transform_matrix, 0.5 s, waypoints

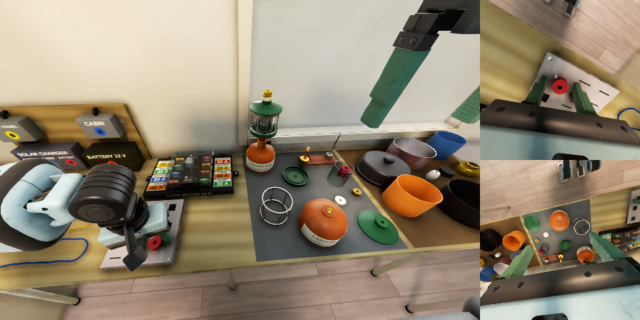R 365 -231 363, 0 0 -100, 0 100 0, 110. L 379 189 29, 0 0 -100, -25 97 0, 50. Base. Camera 213 -7 448, 73 -6 -68, -8 -100 0
right matrix: -1.000 0.000 0.000 0.365 0.000 1.000 0.000 -0.231 0.000 0.000 -1.000 0.363; gripper: 0.110
left matrix: -0.967 -0.255 0.000 0.379 -0.255 0.967 -0.003 0.189 0.001 -0.003 -1.000 0.029; gripper: 0.050
base: 0.000 0.000 0.000

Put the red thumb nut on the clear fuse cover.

right matrix: -1.000 0.000 0.000 0.365 0.000 1.000 0.000 -0.231 0.000 0.000 -1.000 0.362
left matrix: -0.967 -0.255 0.000 0.379 -0.255 0.967 -0.003 0.189 0.000 -0.003 -1.000 0.035; gripper: 0.000
